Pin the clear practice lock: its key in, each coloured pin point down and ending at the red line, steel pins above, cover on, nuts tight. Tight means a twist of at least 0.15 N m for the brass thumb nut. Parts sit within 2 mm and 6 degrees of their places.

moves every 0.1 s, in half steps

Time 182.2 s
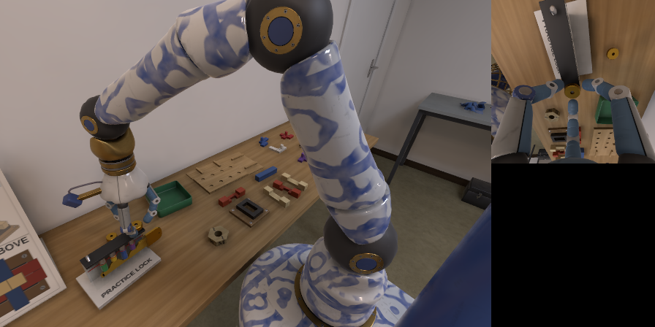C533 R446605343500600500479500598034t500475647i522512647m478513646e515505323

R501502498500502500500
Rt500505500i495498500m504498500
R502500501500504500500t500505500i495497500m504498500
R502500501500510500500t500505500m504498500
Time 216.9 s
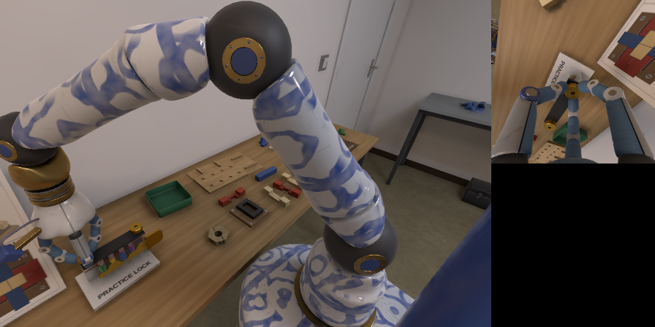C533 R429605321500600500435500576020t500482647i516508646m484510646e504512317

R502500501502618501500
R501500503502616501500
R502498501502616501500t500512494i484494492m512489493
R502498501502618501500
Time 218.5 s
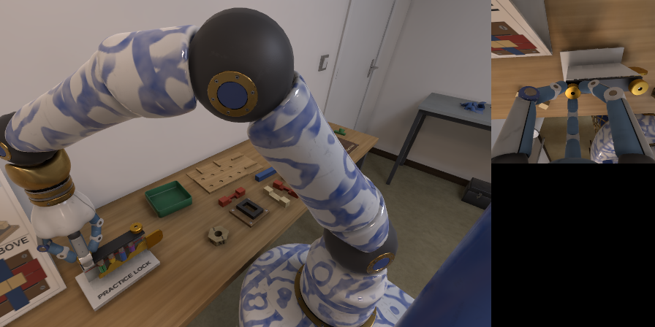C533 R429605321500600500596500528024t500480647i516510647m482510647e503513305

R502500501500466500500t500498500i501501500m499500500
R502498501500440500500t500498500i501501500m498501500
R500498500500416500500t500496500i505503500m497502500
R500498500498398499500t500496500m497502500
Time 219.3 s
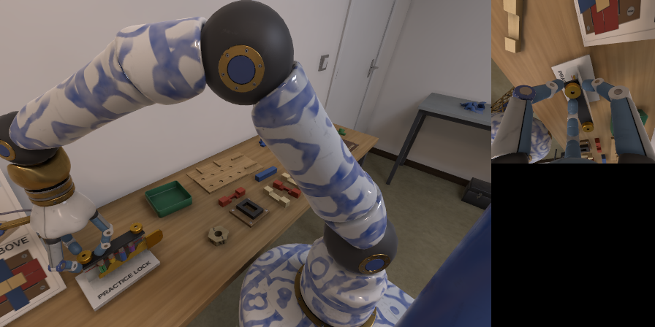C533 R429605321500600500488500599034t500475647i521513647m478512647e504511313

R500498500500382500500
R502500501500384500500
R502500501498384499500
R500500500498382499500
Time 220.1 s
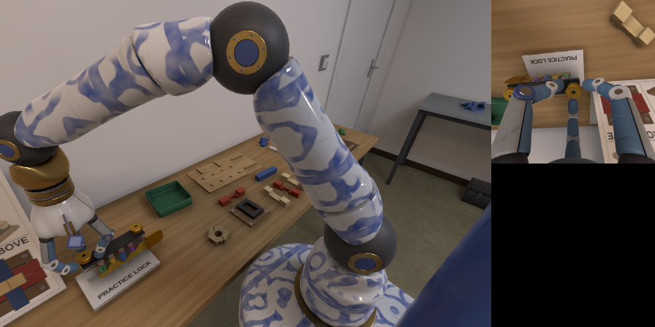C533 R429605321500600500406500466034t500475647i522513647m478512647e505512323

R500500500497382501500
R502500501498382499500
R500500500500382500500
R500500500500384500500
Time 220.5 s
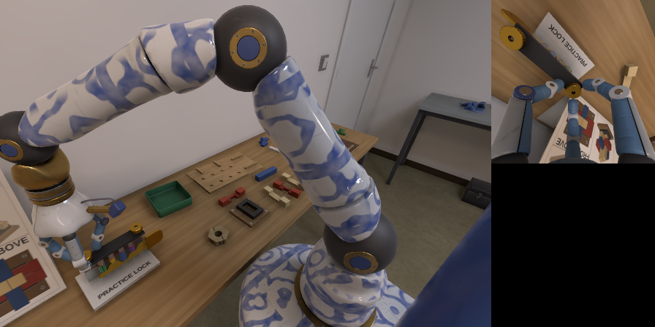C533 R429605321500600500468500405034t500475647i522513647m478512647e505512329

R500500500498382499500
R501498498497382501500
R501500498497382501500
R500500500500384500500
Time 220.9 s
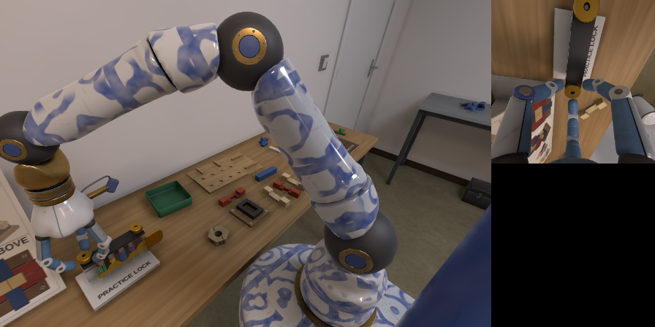C533 R430605321500600500554500416034t500475647i522513647m478512647e505514335

R500502500500388500500
R502502501498408499500
R502500501498434499500
R500498500499464502500
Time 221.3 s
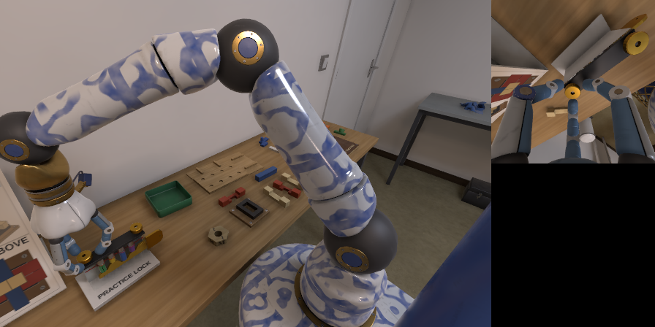C533 R430605321500600500593500463034t500475647i522513647m478512647e504516340

hold
hold
hold
Rt500505500i496497500m505497500
R500500500500502500500
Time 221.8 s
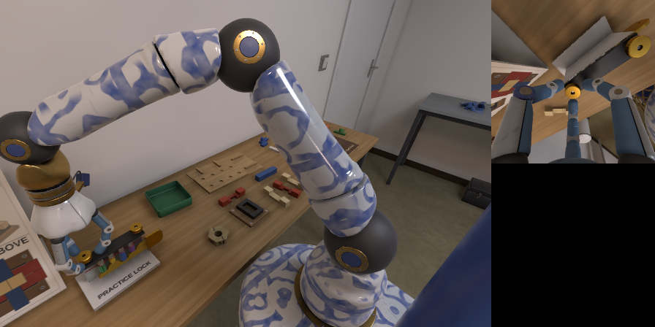C533 R430605321500600500594500465032t500476647i521512647m479512647e504516340

Rt500505500i495497500m505497500
R500500500500504500500t500505500i495498500m506497500
R500500500500510500500t500505500i495498500m501500499
R500500500500520500500t500501499i498499499m503499498
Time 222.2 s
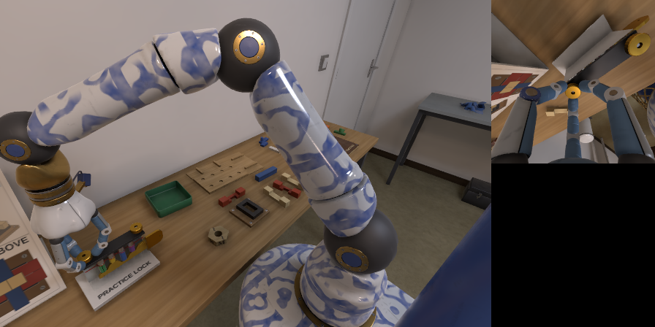C533 R429605321500600500592500461022t500481647i517510647m483510648e504516340

R500500500500540500500t500505497i493496496m508495496
R501500498501562498500t500509496i489494494m513491494
R500500500501588498500t500509496
R502498501502608501500t500510496i487495494m512491494
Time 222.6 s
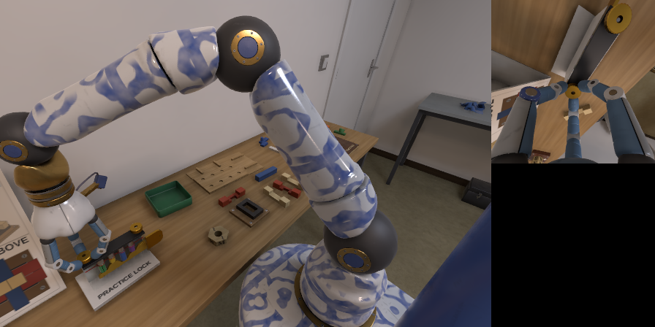C533 R429605321500600500565500424020t500482646i517508646m485510647e504515336

R502498501502616501500t500511495i485494493m513490493
R500500500501616498500t500512494i484493492m515489491
R500500500501616498500i485493492
R500498500502618501500
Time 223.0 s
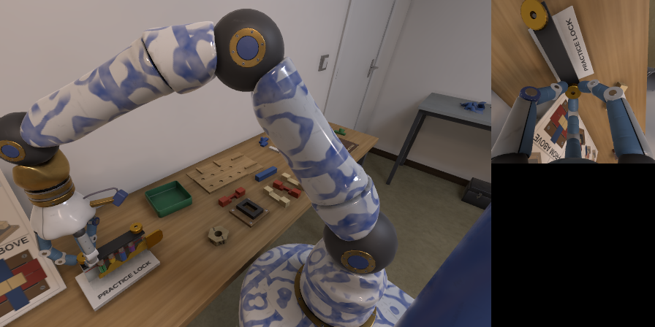C533 R429605321500600500482500402020t500482646i516508646m485509647e504513331

R500498500502618501500
R500498500503618499500
R500498500501618498500
R502500501500616500500
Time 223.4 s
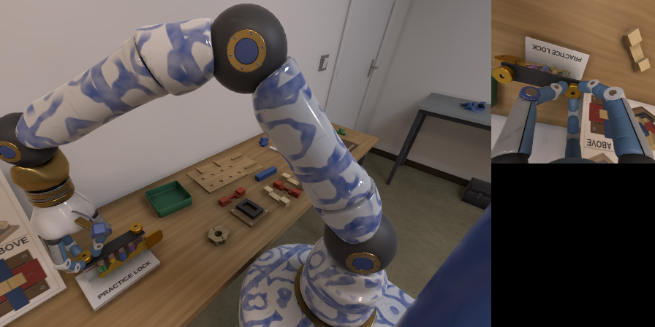C533 R429605321500600500412500453020t500482646i516508646m485509647e504512325

R502498501502616501500
R502498501503618499500
R500498500501618498500
R501498503502618501500
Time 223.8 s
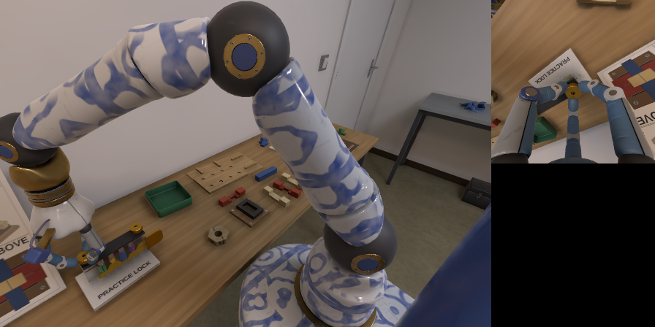C533 R429605321501600500408501540020t500482646i516508646m485509647e504512320

R502498501502618501500e501498470
R502498501502618501500
R500498500502618501500i484494492m514489492
R500498500500618500500
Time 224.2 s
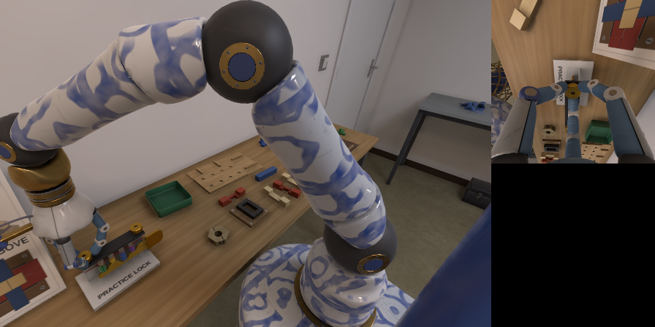C533 R429605321500600500474500597020t500482646i516508646m485509647e504511314

R499498502500616500500
R501498503503616499500
R502498501503618499500
R500498500502618501500
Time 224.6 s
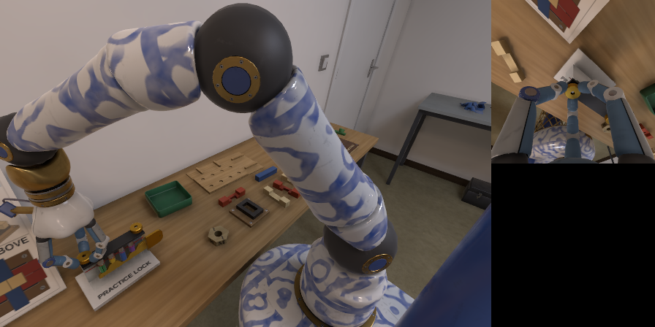C533 R429605321500600500559500580020t500482646i515509646m484508647e503512309

R500498500502612501500
R500498500502600501500
R500498500500560500500
R500498500500520500500
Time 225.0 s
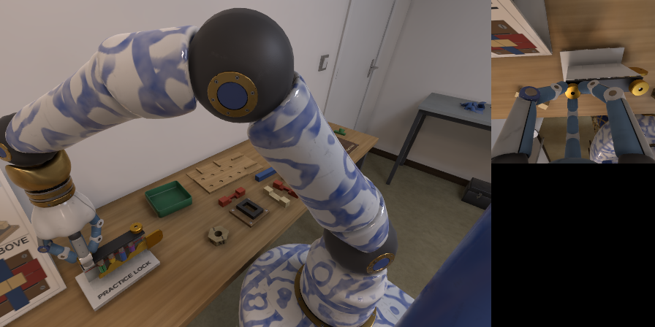C533 R429605321500600500597500524020t500482646i515509646m484508647e503513305

Rt500510496i488494494m513491493
Rt500508497i491495495m511492494
Rt500506498i493496497m508494496
R500498500500496500500t500502499i497499499m503498499
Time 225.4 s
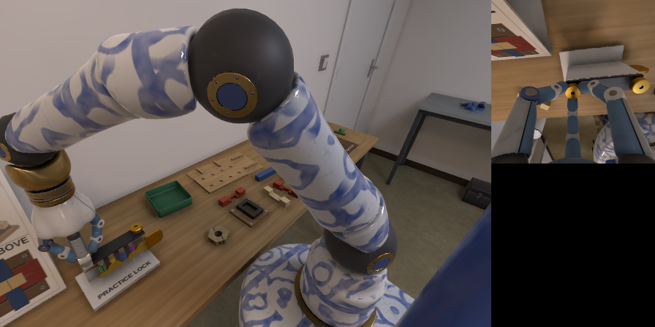C533 R429605321500600500597500523021t500482647i515509646m483509647e503513305

R500498500500492500500t500500499i500501500m499500500
R500500500500480500500t500499500i501501500m499500500
R502500501500466500500t500498500m499501500
R502498501500440500500t500498500i502500500m499501500
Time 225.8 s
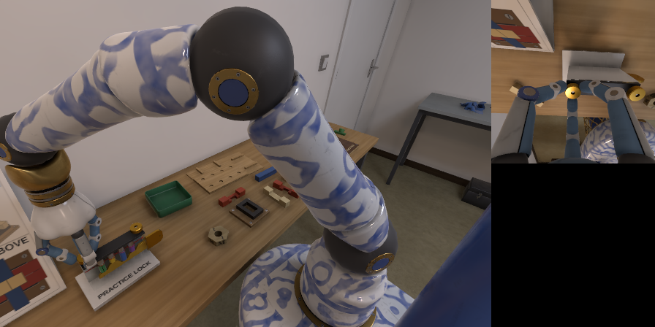C533 R430605321500600500590500543025t500479647i517511647m481509648e503513306

R500498500500416500500t500495499i505502499m496503499
R500498500498398499500t500495500i504502500
R500500500498388499500t500497500
R500500500497384501500i502501500m499501500
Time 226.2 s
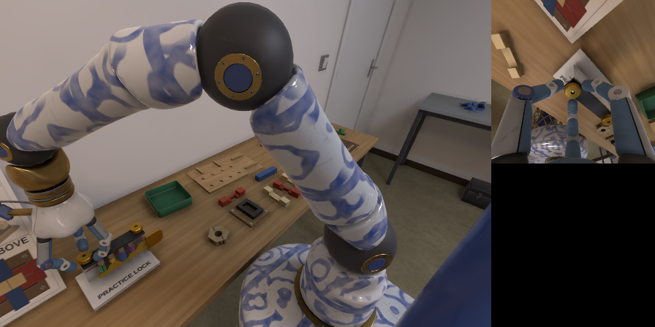C533 R429605321500600500532500595034t500475646i521512647m478512647e504512310

R500500500497382501500
R502500501498382499500i501500500
R502500501498384499500
R500498500498382499500
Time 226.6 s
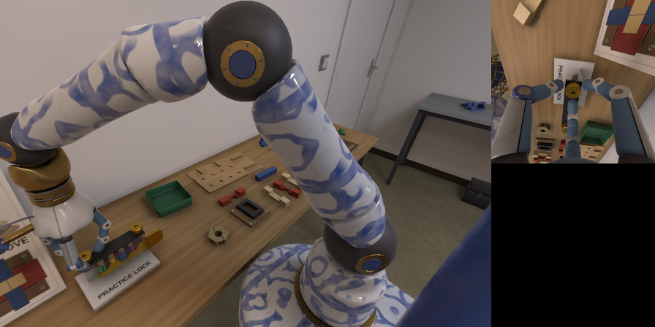C533 R430605321500600500446500584034t500475646i522513646m478512647e504511316

R500498500500382500500
R500500500497384501500
R500500500497384501500e501500518
R499500502498382499500
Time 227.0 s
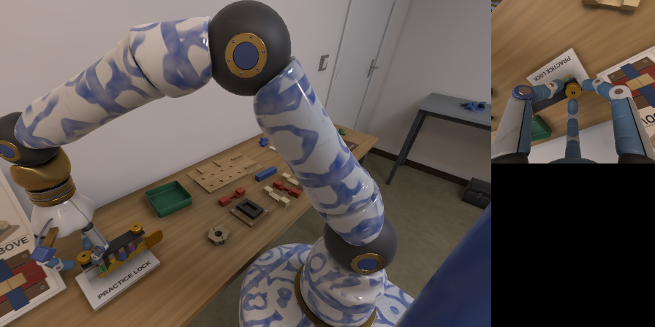C533 R429605321500600500401500510034t500475646i522513646m478512647e505511321

R500500500500382500500
R502500501500384500500
R502498501498382499500
R500500500498382499500
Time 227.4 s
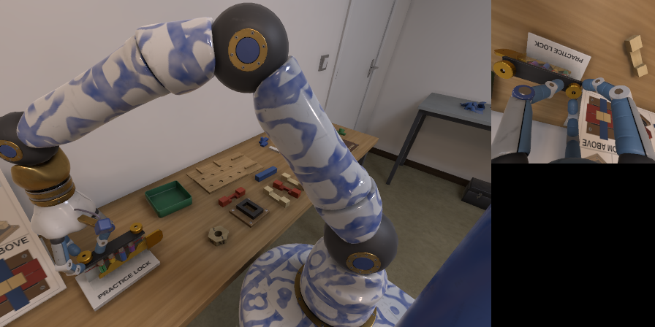C533 R430605321500600500430500429034t500475646i522513646m478512647e505512326

R500500500498382499500
R501500498498384499500
R500500500497384501500
R500500500497382501500
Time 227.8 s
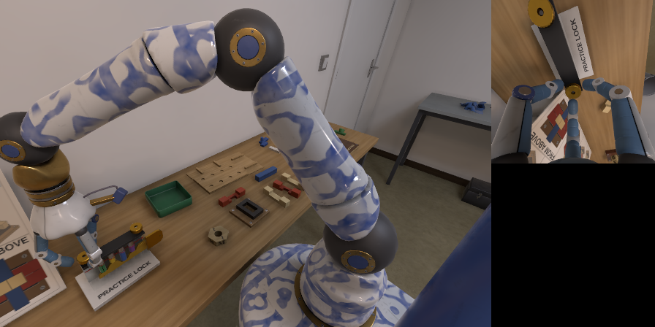C533 R430605321500600500512500401034t500475646i522513646m478512647e505513331

R500500500499382502500
R500500500500384500500
R500500500500386500500
R500500500497408501500
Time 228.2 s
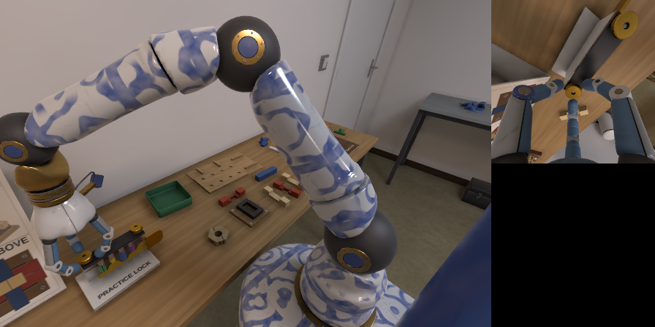C533 R429605321500600500583500445034t500475646i522513646m478512647e504515337

R503500499498434499500
R501500498500464500500
hold
hold
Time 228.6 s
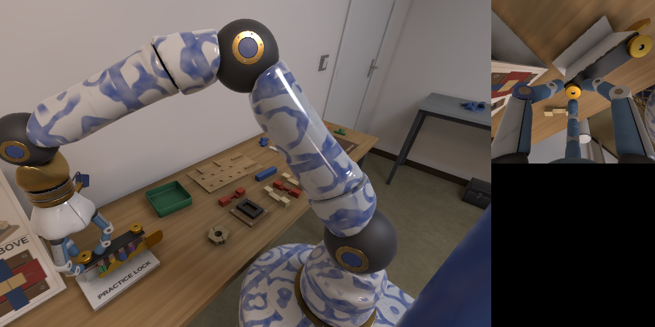C533 R430605321500600500594500465034t500475646i522513646m478512647e504516340

hold
Rt500504500i496498500m505498500
hold
R502500501500502500500t500504500i496498500m505498500
R502500501500506500500t500504500i496498500m505497500
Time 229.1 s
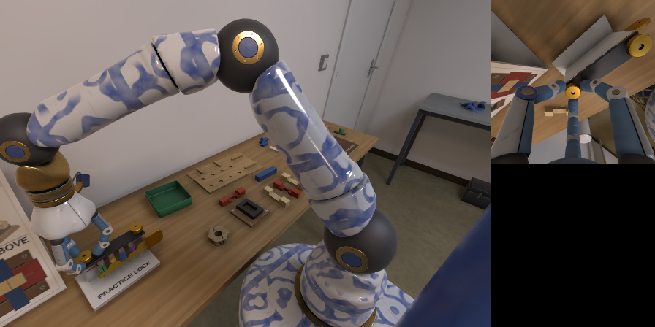C533 R430605321500600500593500464026t500479646i518511647m482510647e504516340

R500498500500510500500t500504500i496498500m505497500
R500498500500518500500t500499500i496497500m500500499
R500500500500540500500t500503499i496498498m505497498
R500500500500562500500t500510496i488494494m513492493
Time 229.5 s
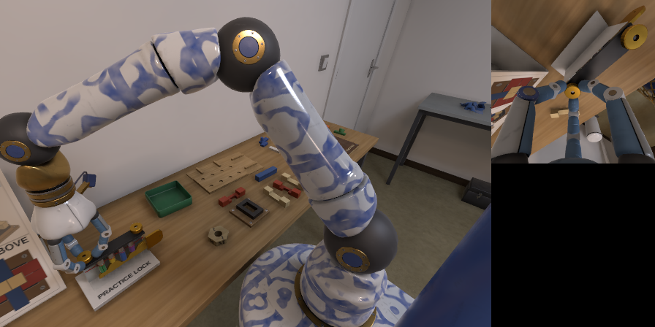C533 R430605321500600500588500453023t500479647i517509647m484510647e504515339

R500500500500582500500t500513494i484492491m517489490
R499500502503596499500t500514493i483491490m518488489
R500498500503604499500t500515493i481490489m519487488
R500498500500604500500t500516492i479489487m521485486
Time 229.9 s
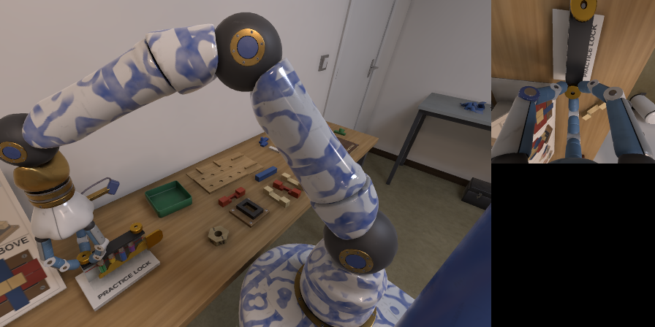C533 R430606321500600500532500405020t500482646i515508646m485510646e504514334

R501498503500604500500
R501498503503604499500
R500498500503606499500
R502498501502606501500
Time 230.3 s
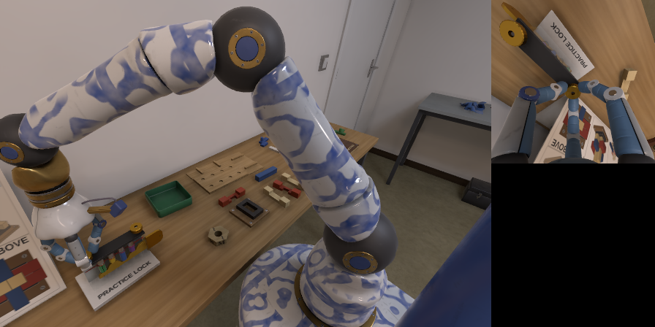C533 R429606321500600500454500411019t500482646i515508646m485509646e504513328

R501498503502604501500
R501498503500604500500
R501498503500604500500
R502498501501604498500
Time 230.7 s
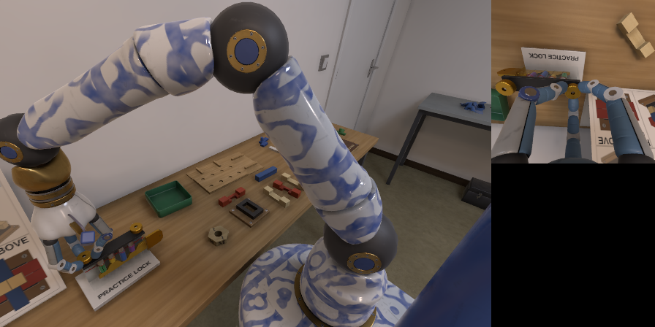C533 R429606321500600500404500471019t500482646i515508646m485509646e505512324

R502498501501604498500
R502498501502600501500
R502498501502594501500
R502498501501588498500
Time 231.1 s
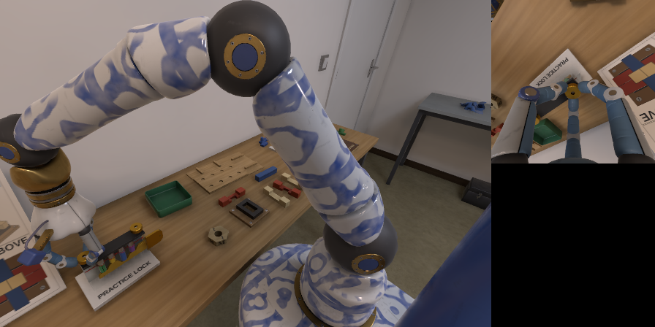C533 R429606321500600500411500545019t500482646i515508646m485509646e504511319

R502498501501582498500i478490487
R502498501502576501500
R502498501502572501500t500513494i481493490m517486490e501500478
R502498501500568500500t500511495i484495492m513487492
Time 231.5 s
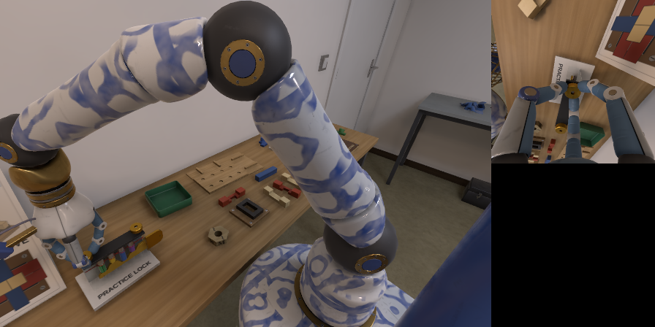C533 R429606321500600500451500587020t500481646i516507646m486510646e504512316

R500498500500568500500t500513494i481495490m514485490
R502498501500568500500t500515493i478495489m516482488
R503498499500558500500t500514494i482496491m513482490
R501498498502546501500t500515493i480494490m514480489
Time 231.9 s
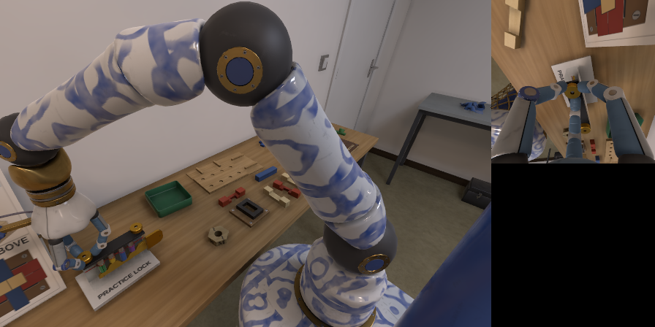C533 R429605321500600499497501600019t500481646i516507646m487511646e504512313

R500500500502528501500t500517492i478493488m517480487
R500500500500510500500i477494488
hold
Rm517480487
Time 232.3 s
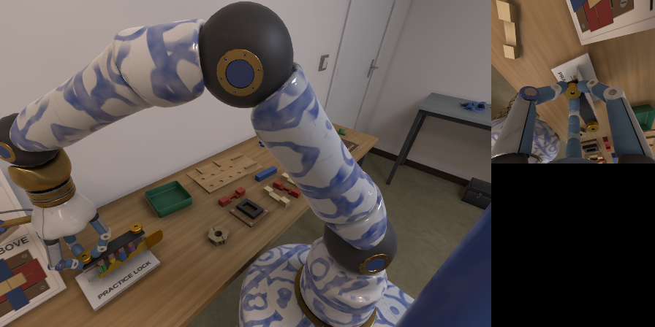C533 R429606321500600500509500600019t500481646i516507646m486510647e504512312

R500500500500504500500
R500500500500520500500i476495488
R500500500500538500500
R500500500500550500500
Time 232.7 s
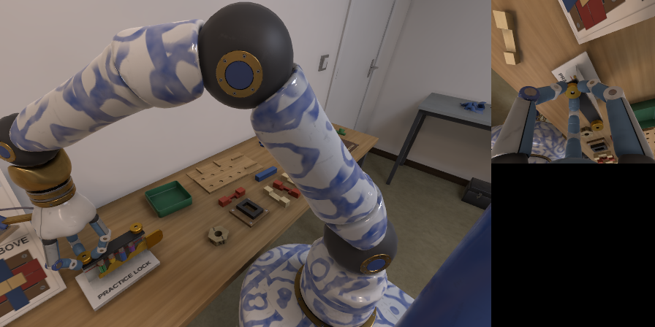C533 R430606321500600500523500597019t500481646i516507646m486510647e504512311

R500500500500554500500i476496487m516479486
R500500500500548500500
R503498499502538501500i476499488m516477485
R501500498500522500500i481495490m515476486
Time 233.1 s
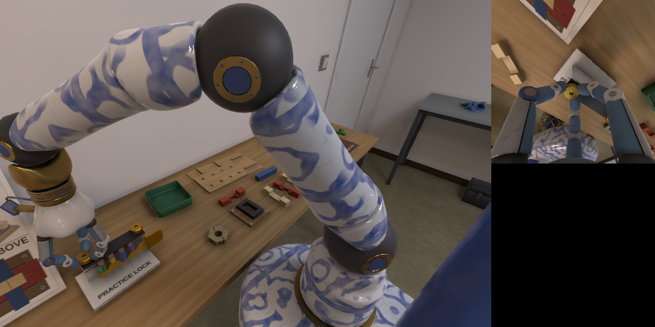C533 R429605322500600500555500583019t500481647i512510645m487512646e504512309

hold
Rt500518491i482493491m514475486
hold
Rt500514493i487495493m514482489
Rt500505498i495499498m504494497
Rt500499500i500501500m499500500
Rt500499500i500501500m498500500
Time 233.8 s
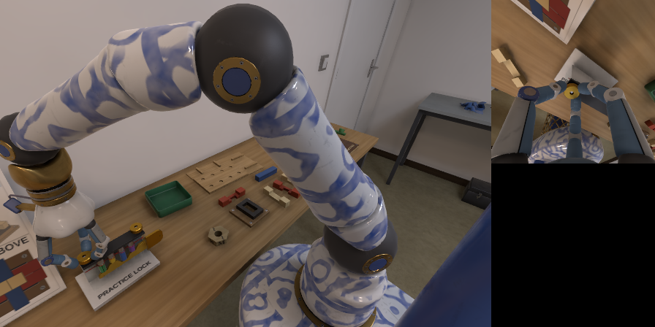C533 R429605321500600499558500582021t500480647i514510646m487513647e504512309

R501500498t500498500i501501499m498500500
Rt500498500i501501499m498500500
Rt500495500i504503500m493501500
Rt500497500i506503501m493500500
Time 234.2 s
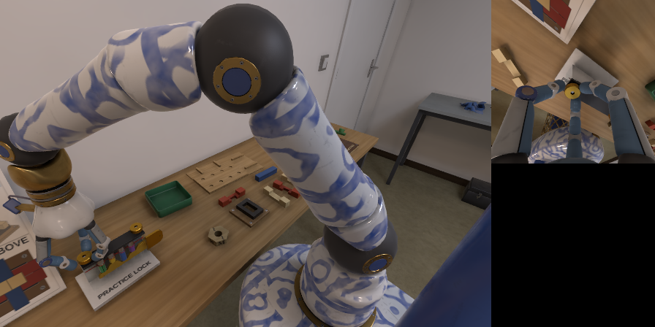C533 R429606321500600499558500581028t500476647i516511645m484514647e504512309

Ri506502501
Ri503500501m497499500
hold
hold
Rt500506500i496497500m504497500
